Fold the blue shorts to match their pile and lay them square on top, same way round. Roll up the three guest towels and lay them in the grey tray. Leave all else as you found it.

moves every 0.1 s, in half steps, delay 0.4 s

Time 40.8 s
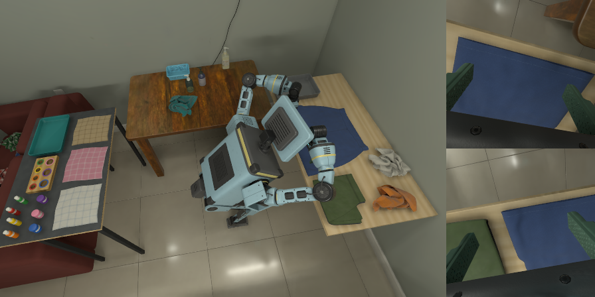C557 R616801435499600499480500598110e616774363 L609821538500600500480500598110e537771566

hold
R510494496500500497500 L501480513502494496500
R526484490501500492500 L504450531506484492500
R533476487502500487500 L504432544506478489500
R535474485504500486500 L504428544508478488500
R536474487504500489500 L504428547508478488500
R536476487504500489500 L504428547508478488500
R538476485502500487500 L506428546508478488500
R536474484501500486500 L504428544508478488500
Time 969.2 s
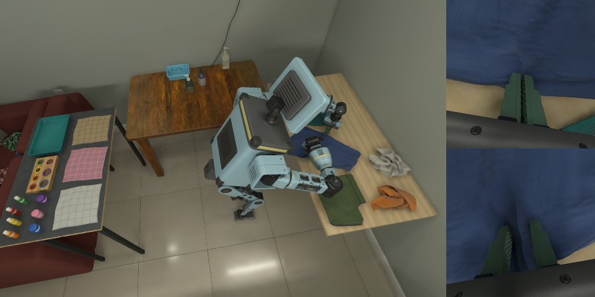C557 R638848467522595523571500430024e632788377 L672842501478594474424501565003e612783540

R500508497500500500491
R499508499499500501495
R499508499499500501495
hold
hold
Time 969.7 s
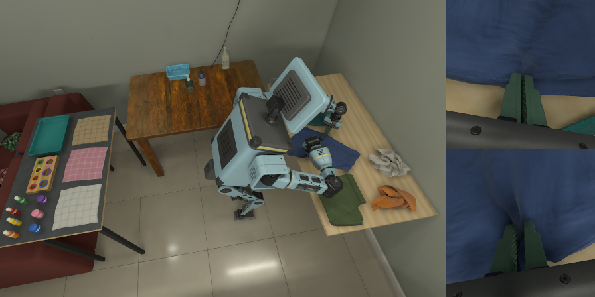C557 R639848467522595523572501430010e632788377 L672842501478594474424501565003e612783540

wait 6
R499500499 L500494500
R499490499500500500500 L500488500499502501500
R501482499 L500484500499504501500
R501478499 L500484500
R500476500500500497500 L500482500499502501500
R500474500 L500482503499504501500
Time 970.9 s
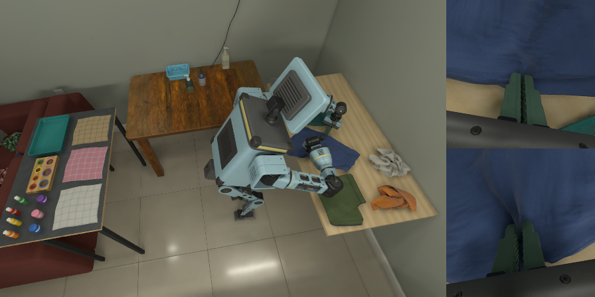C557 R638848467521595523572500430007e632788377 L672841501478594474424501565003e612783540

R500474500 L499482501500504503500
R501472499500498500500 L500480500500502503500
R501472499 L500478500499502501500
R501472499501498499500 L501478501
R503470500500496497500 L501478501499498499500
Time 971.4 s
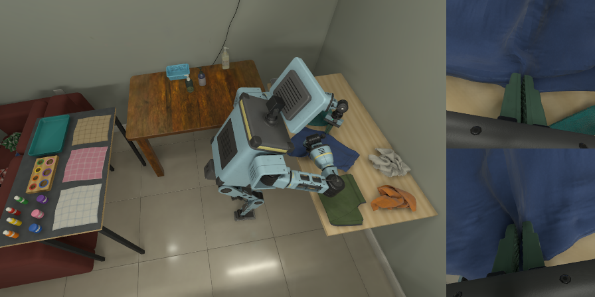C557 R639841466523594523572500431007e633785376 L672836501476593473426500568003e612781540

R504468499499496499500 L500476500499496499500
R504468496499494499500 L501474501499494499500
R506468495499494499500 L501472501499494499500
R507468496499494499500e503472497 L501472501499494499500
R507466496497496497500 L501470501499496499500
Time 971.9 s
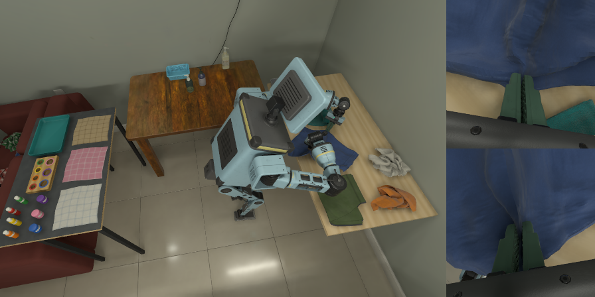C557 R640834466524594524574499433007e633781375 L672830501476593472426501567003e613778540

R509466495497496497500 L501470501499494499500
R510466494499494499500 L501470501497494497500
R510466494497494500500 L501468501497494497500
R510464494499494499500 L501466501499494499500
R510464494499494499500 L500468500499494499500
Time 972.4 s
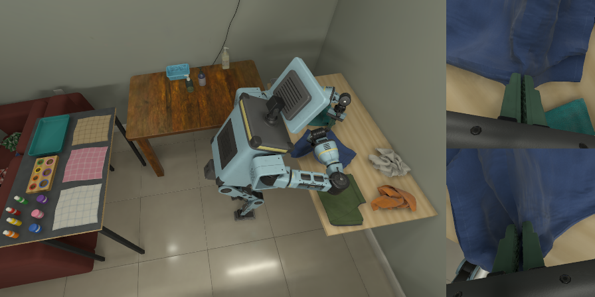C557 R641825465524594524577496436007e634774374 L673822502478593470423503563003e612775543

R512464492497494497500 L501468499499494499500
R513464494497492497500 L503466500497494497500
R512464492499492499500 L501466501497492497500
R513464491499490499500 L500468500499490496500
R513464491497488497500 L501466499499488496500
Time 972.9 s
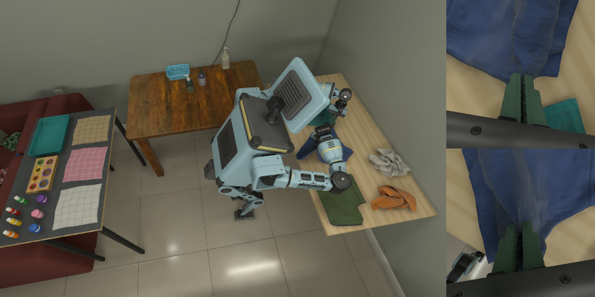C557 R645814463525594524581494442007e634768373 L673813502483593466419506558003e611771546

R513464491499488496500 L500464497497488497500
R513464491499488496500 L499464499499488499500
R515464490497488497500 L499466499500488497500
R516464488497488497500 L497466497499488496500
R516464488499486496500 L496464498497488497500
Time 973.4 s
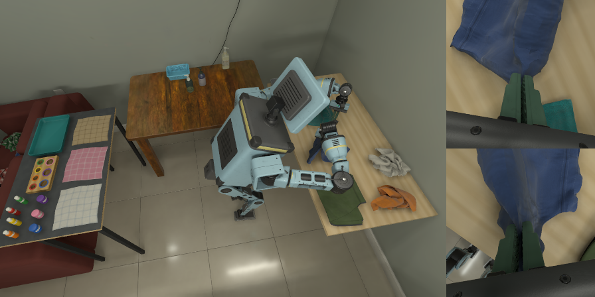C557 R648805461524594524586491449007e634764371 L674804502489592464414509551003e609768549

R516464488499486496500 L496464498497488497500
R516466488497488497500 L497466497499488496500
R518466487497488497500 L497466497499488496500
R518468487499488496500 L497466497497488497500
R518468487499488496500 L497468497497488497500
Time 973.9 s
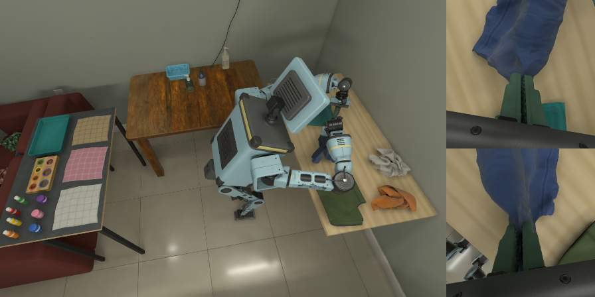C557 R653795458525593526591487460007e633759368 L673795501495592461409512540003e607764552

R516470488499488499500 L495470497499488496500
R516470488499488499500e496482496 L495470497499488496500
R516470488499488496500 L497470497499488496500
R516470488499488496500 L497470497500486497500
R516474488499486496500 L496474496500486497500
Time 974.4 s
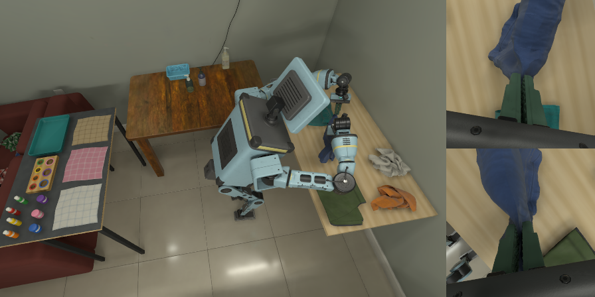C557 R658786455524593528594484471007e632756366 L672786500503592460406516529003e606761555

R516474488499486496500 L496474493499486496500
R515474490500488497500 L495474491499486496500
R515474490500488497500 L495474491500488497500
R515476487499488496500 L496476493500488497500
R515476487499488496500 L496476490499488496500
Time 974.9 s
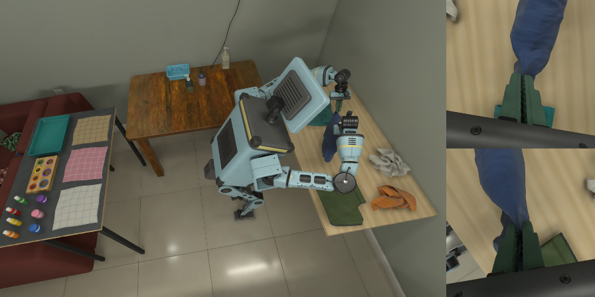C557 R662779452524592530597481483007e631752364 L671778499511591460403520517003e604758557

R515478490500488497500 L495478491499488496500e494484505
R513478491500488497500 L495480491500488497500e494480502
R512480489499488496500 L495480488500488497500
R513480488499490496500 L495480488500490497500
R515486490499490499500 L495486488500490497500
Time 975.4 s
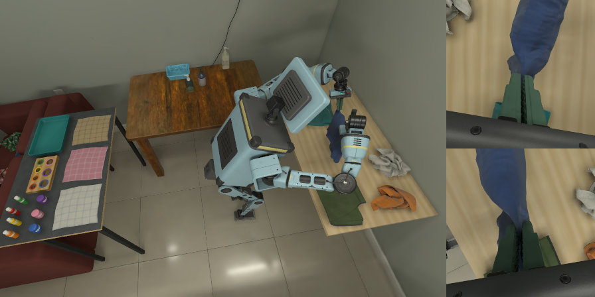C557 R667772449523592533597478495007e630750363 L670771496519590462403523505003e603754558

R513480491500490497500 L496480490500490497500
R512482492500490497500 L495482491500490497500
R512484489500492497500 L495484491500492497500
R510486491500492497500 L495486491500492497500
R509486492500492497500 L496486493499492499500
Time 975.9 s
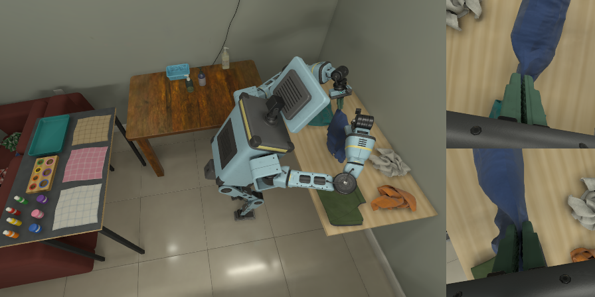C557 R671767446522591535597475505007e630748362 L668766493526590464403526495003e602750559

R506490495 L499492496
L499496499
hold
hold
hold
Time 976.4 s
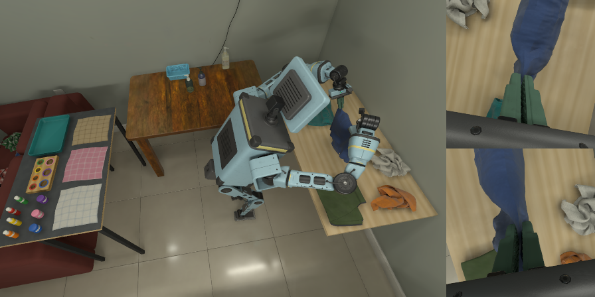C557 R674763444521591537595473513007e629748362 L667762491530589466405527488003e601748558

hold
hold
L500498503
hold
L500498500
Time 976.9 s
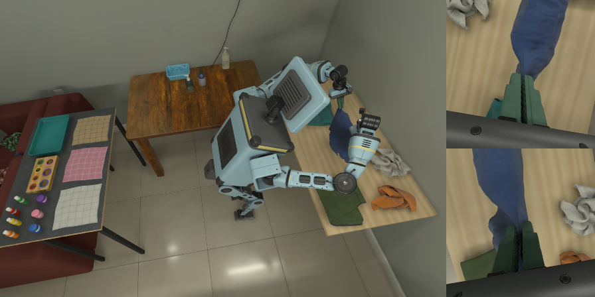C557 R674763444521591537595473512007e629747362 L667762491530589466405527488003e601748558

R500500500
hold
hold
hold
hold
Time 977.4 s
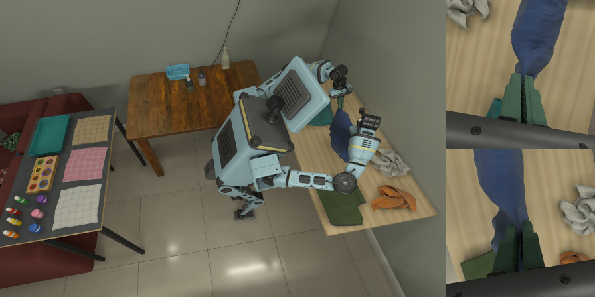C557 R674763444521591537595473512007e629747362 L667762491530589466405527488003e601748558

hold
hold
hold
hold
hold
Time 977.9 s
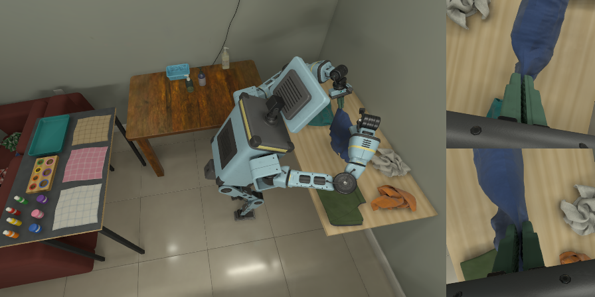C557 R674763444521591537595473512007e629747362 L667762491530589466405527488003e601748558

hold
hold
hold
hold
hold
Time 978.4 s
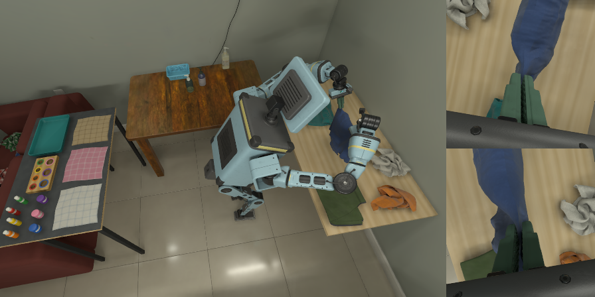C557 R674763444521591537595473512007e629747362 L667762491530589466405527488003e601748558

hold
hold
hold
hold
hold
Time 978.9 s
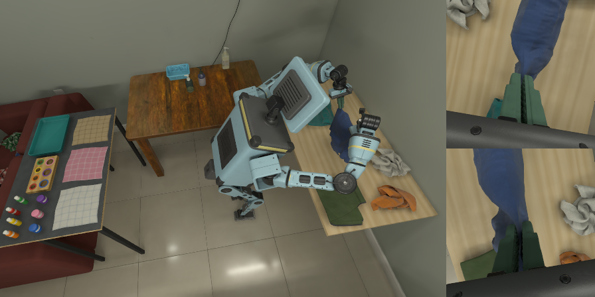C557 R674763444521591537595473512007e629747362 L667762491530589466405527488003e601748558

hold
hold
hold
B500497500
B500493500
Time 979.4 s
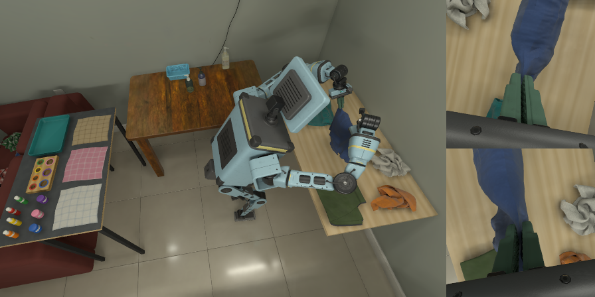C557 R674763444521591537595473512007e629747362 L667762491530589466405527488003e601748558

B499489500
B499485500
B499481500
B498478501
B498475501
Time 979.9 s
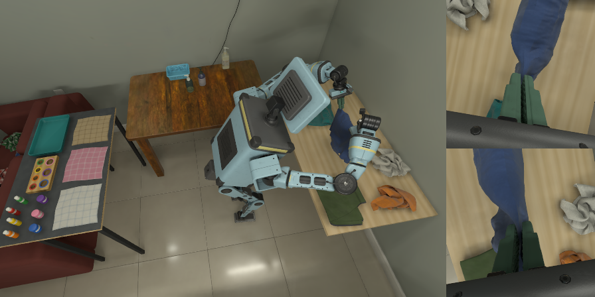C557 R674763442521591537595473512007e630747361 L667762489530589466405527487003e602748557

B498473500
B498470500
B498467501
B498465501
B498464500
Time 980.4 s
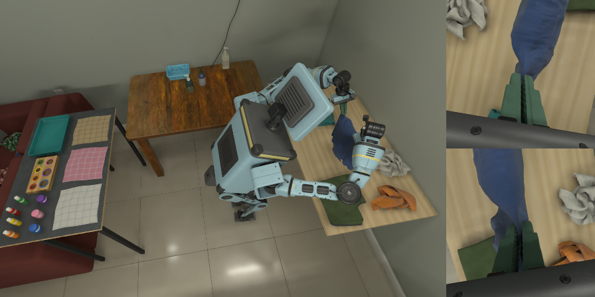C557 R675763430521591537595473513007e630747350 L668762478530589466405527487003e602748546

B498464500
B498463501
B497462501
B497462500
B498464500
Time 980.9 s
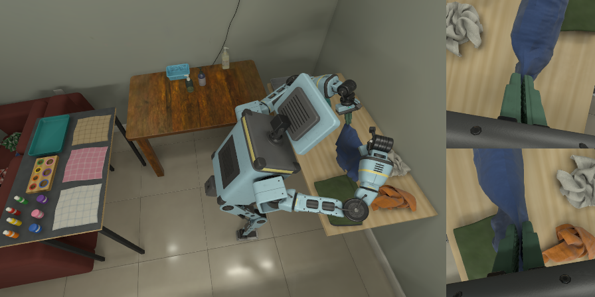C557 R676763412521591537595473513007e632747332 L669762459530589466405527487003e603748528

B498465501
B498466501
B498467500
B498470500
B498473500
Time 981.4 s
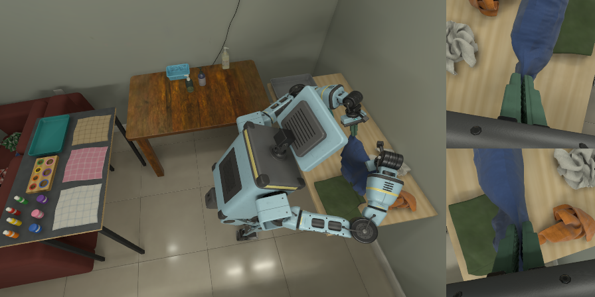C557 R678763391521590537595473513007e633747311 L671762438530589466405527487003e605748507

B498476501
B498479501
B499482500
B499485500
B500490500
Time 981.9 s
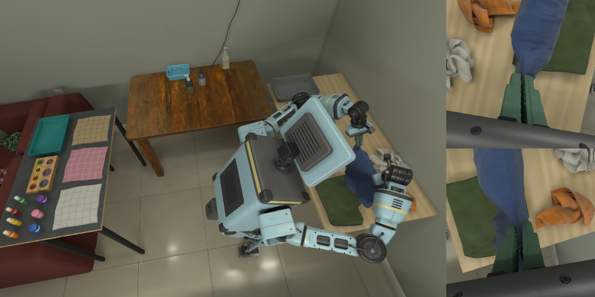C557 R679763375521591537595473513007e635747294 L672762422530589466405527487003e606748490

B500494500
hold
hold
hold
hold
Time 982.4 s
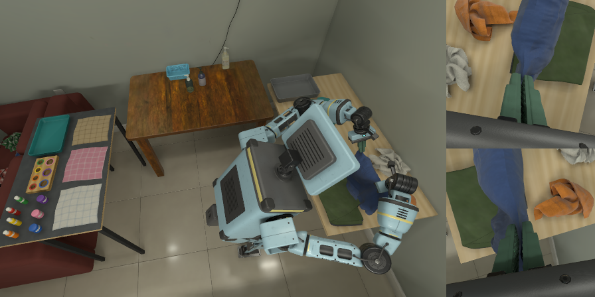C557 R680763366521590537595473513007e636747285 L673762414530589466405527487003e606748481

hold
hold
hold
hold
hold
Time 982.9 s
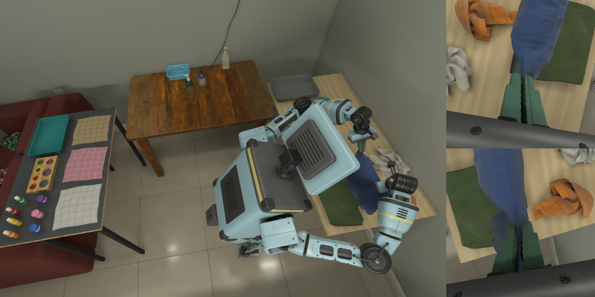C557 R680763367521591537595473513007e636747285 L673762414530589466405527487003e606748480

hold
hold
hold
hold
hold
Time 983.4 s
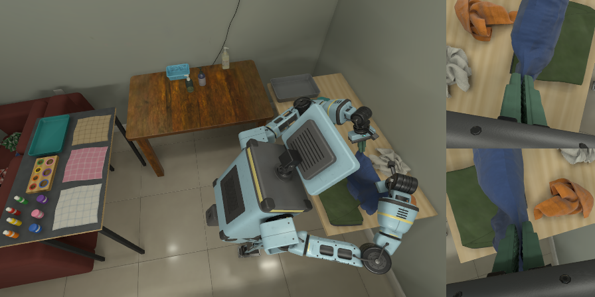C557 R680763367521591537595473513007e636747284 L673762414530589466405527487003e606748480

hold
hold
hold
hold
hold
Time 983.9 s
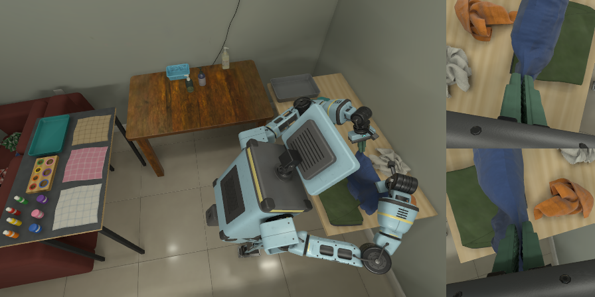C557 R680763367521591537595473513007e636747284 L673762414530589466405527487003e606748480

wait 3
R509496498 L508496501
R517492498500500497500 L517494501500500497500
R521492497 L521494500502500496500
R521492497500500497500 L521494500502498496500
R523492496500498494500 L521494500
R523492496 L523496501502500496500
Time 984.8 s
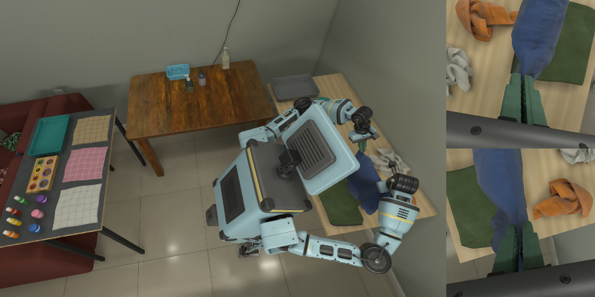C557 R681762366522590537595472513007e636747285 L674761414531589466405528487003e607747479

R524492497502500496500 L523496501500500494500
R526494499502500496500 L523496501
R527496497500500494500 L524496503502498496500
R527496497 L527498503502498496500
R527496497499500496500 L528498502500500494500
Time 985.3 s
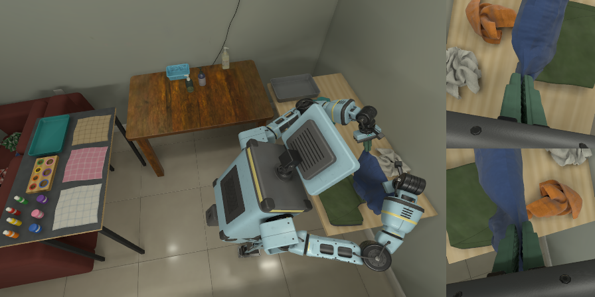C557 R687761366524589538594469514007e636746287 L680760414534588467406531487003e609746476

R527496497500500494500 L528498505500500494500
R528498499500500494500 L528498505502498496500
R530498500500498494500 L528500505502498496500
R533500501 L531500505503500495500
R534502502502500496500 L534502505500500494500
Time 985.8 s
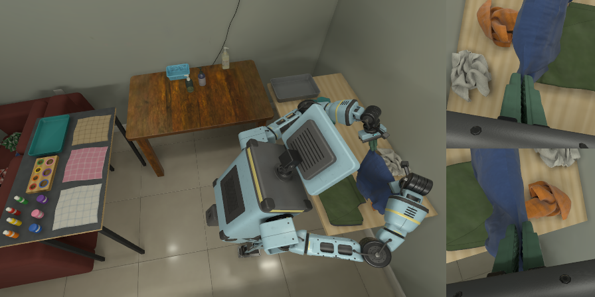C557 R695760365527588538593465514007e637746290 L688760414537587467407535487003e610746473

R537504502500502494500 L535504506500498494500
R538506501500502494500 L538508509502500496500
R540510502 L539510508502500496500
R541514501499500496500 L539514508502498496500
R535514501500500494500 L535516506503500495500
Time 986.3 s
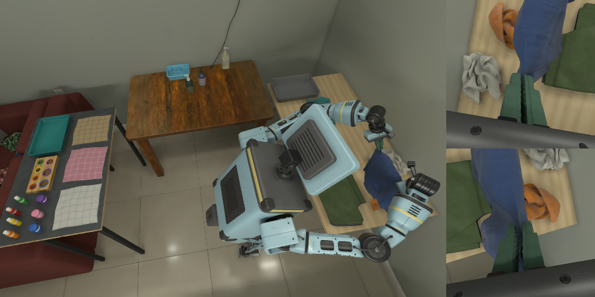C557 R705760366531586540591461514007e638746295 L697760416541585468409539486003e613746467

R528514502500500494500 L528516507
R517516501500500494500 L518518505502498496500
R507520499 L508520503502498496500
R500526497500500497500 L500526503
R497530497 L494532502500500497500
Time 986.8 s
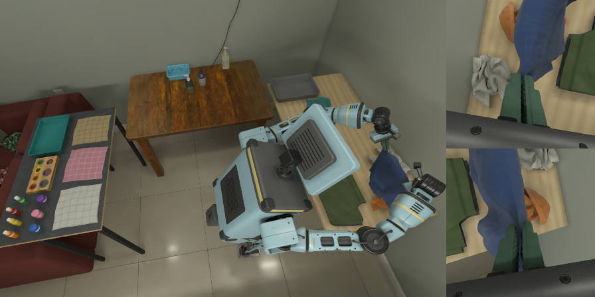C557 R714764367534585540590458513007e639747301 L706764417544584469410542487003e616747462

R492534497500502497500 L491536502
R489538496 L487540501
R486538496499500499500 L484538500
R485536495499500499500 L484536500501500499500
R480532496500500497500 L482532500
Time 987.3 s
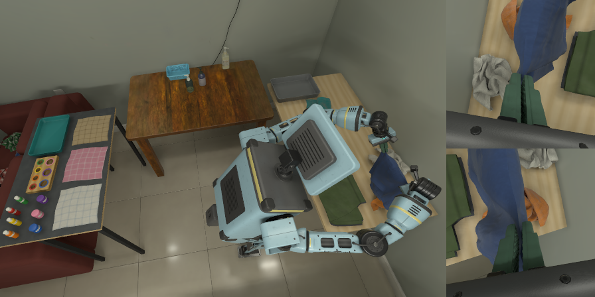C557 R715771367536584541589456513007e639751299 L708771417547583469412545487003e616751464

R478530496 L479532500501498499500
R476526494 L475528498
R473526494 L470528500500500497500
R471526494500500497500 L470526500
R469524495 L469524498
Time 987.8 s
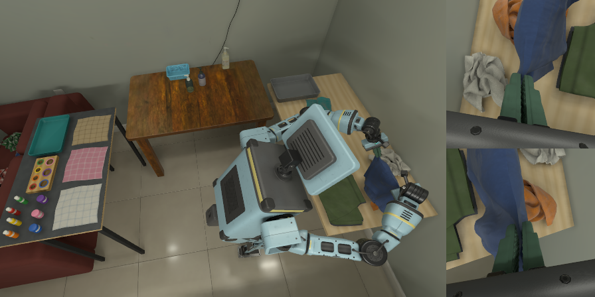C557 R710782367538583541588454513007e639759290 L703782417548582470412546487003e613758472

R468524494 L469524498
R469522495 L469524498501500499500
R469520495499500499500 L469522498
R468518494 L468520497
R468516494 L466518498
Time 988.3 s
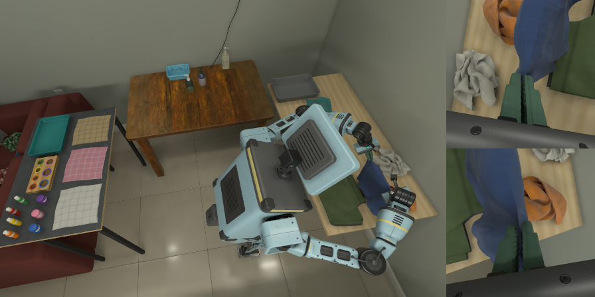C557 R704788366539583541587453513007e638762284 L696788416549582469413547487003e610762478

R468516494500500497500 L466516498501500499500
R466516495 L469516498
R468514494 L468516497
R468512494 L466514498499498499500e485500519
R468512494 L468512497
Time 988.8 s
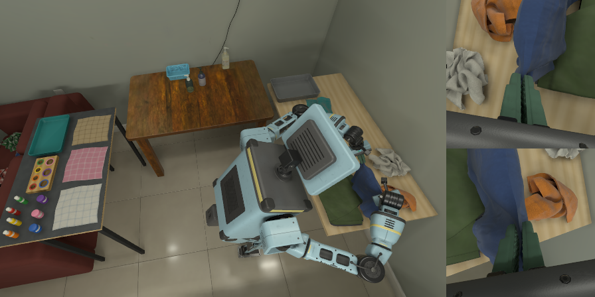C557 R696794365539582541587452513007e636765278 L688794415550581470413548487003e607765483

R469512495500502497500e490500480 L469510498501500499500
R469512495 L469512498
R469512495 L469512498
R470512497 L470514497500500500500
R472512495 L473514497
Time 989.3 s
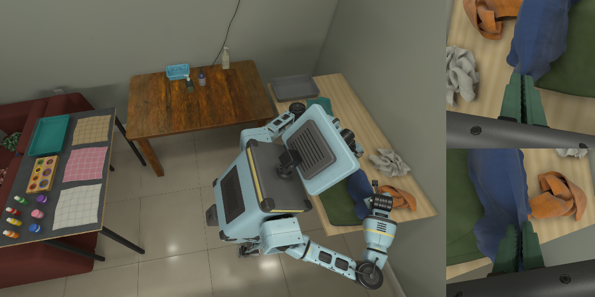C557 R687798364540582541586451513007e633768272 L679797414551580470414549486003e603766488

R473512494499500499500 L475512498501500499500
R475512496 L475512498
R475512496 L476512497
R478512496 L476512497
R479512497501500499500 L479512497499500499500
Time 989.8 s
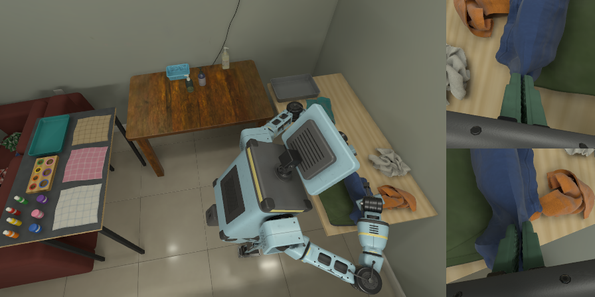C557 R679801363541581541586450512007e631769268 L672801413551580470414550487003e600768491

R479512497 L479512497
R480512496 L479512497501500499500
R480512496 L482512500
R482510497499500499500 L483510499
R490504498 L489506499
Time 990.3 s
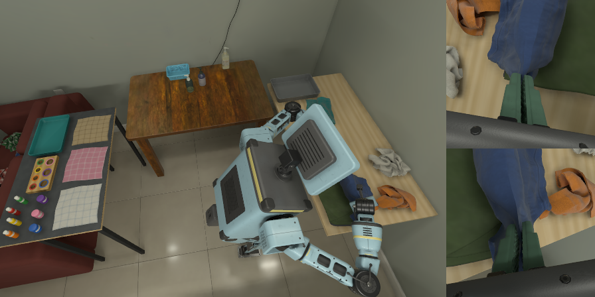C557 R673805362542581541585449512007e629771265 L665805412552580469415551487003e597770494

hold
R500500500
hold
hold
hold
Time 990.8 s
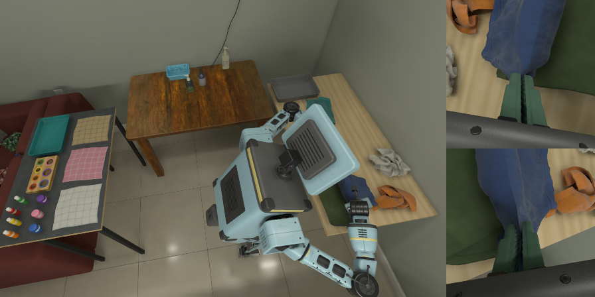C557 R669807361543580541585448513007e628772263 L661807411553580470415551487003e595772495

hold
R493504498 L493502501
R486508496 L487506501
L490506501
hold
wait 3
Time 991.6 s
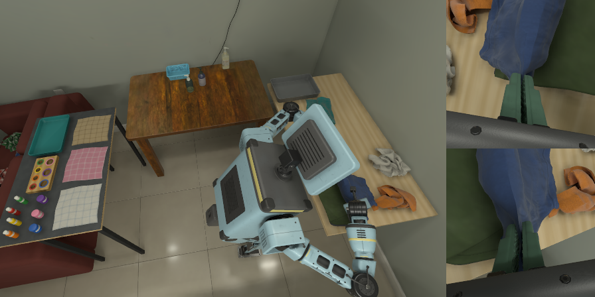C557 R667808361543581541585449513007e628773263 L660808411552580470415551488003e595772495

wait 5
R496500501 L496500504500498497500
R493502504500498500500 L490502506
R491504508 L487504509500498500500
R491504508499498499500 L487504509500498500500
R491504508499498499500 L487504509501496499500
R490504506 L485506508
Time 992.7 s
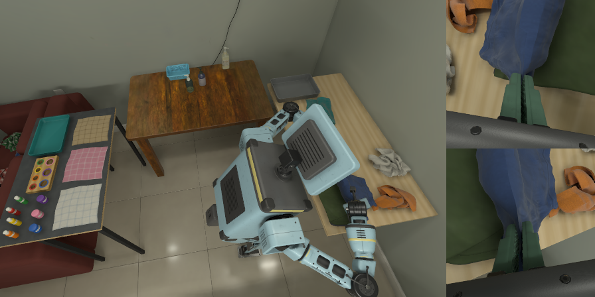C557 R667808361543580541585449513007e628773263 L659808411553579470416552487003e594772496

R490506506500498500500 L483506507500498500500
R488506508500496497500 L484506509500496500500
R487508506 L484508506
R487508503500498500500e500498500 L484508506501498499500
R489508502500498500500e500496500 L483508505501498499500
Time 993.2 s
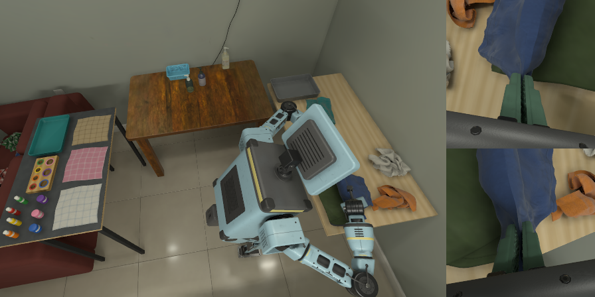C557 R665810363542580542584448514007e628774264 L656810413555579471416553485003e592773498

R489508502499498499500 L483510505501496499500e493498507
R487510501499498499500 L481512503
R484512500 L483510502
R484514500501498499500 L482514500
R486514499 L482516500501498499500
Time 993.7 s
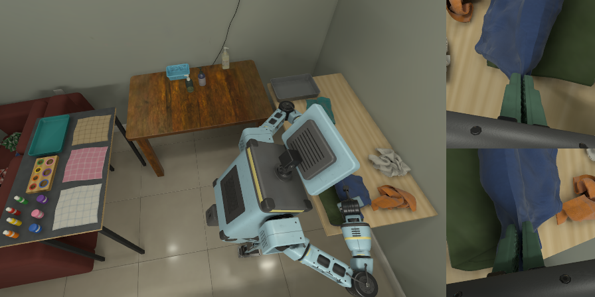C557 R661812365542580543583447516007e628775264 L651812415556578473417553483003e589775500

R486516499 L482516500
R484516500499500499500 L483516502
R483516499 L483518502
R483518499 L483518499499498499500
R485518498 L483516499
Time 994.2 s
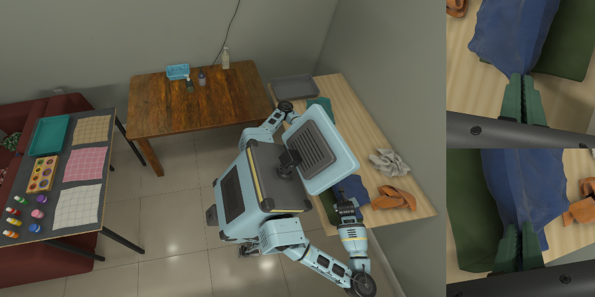C557 R657815365542579544583447518007e628777264 L647816415557578474418554482003e587776501

R486516496500498497500 L483516499501500499500
R486516496 L485516498
R485516495 L486516496
R485516495500502500500 L486516496
R485516495 L486516496501502499500
